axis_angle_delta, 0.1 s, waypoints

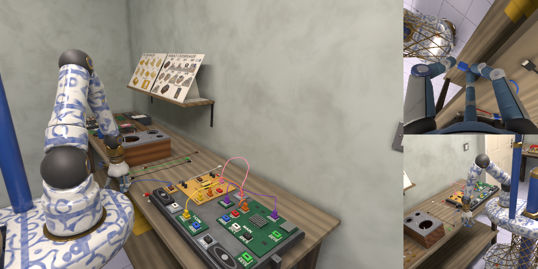R 274 290 2, 5 1 -100, 99 10 5, 22, tips 0 -40 147, 8 3 147, -8 3 147. Base. Camera 17 -637 588, 57 75 -33, 80 -60 2

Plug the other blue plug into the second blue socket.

position: 0.0 0.0 0.1; rotation: -0.59 0.73 0.34 0.7; gripper: 3.2; thumb: 0.0 -0.7 0.0; index: 0.3 0.3 0.0; middle: -0.4 0.3 0.0
base: 0.0 0.0 0.0
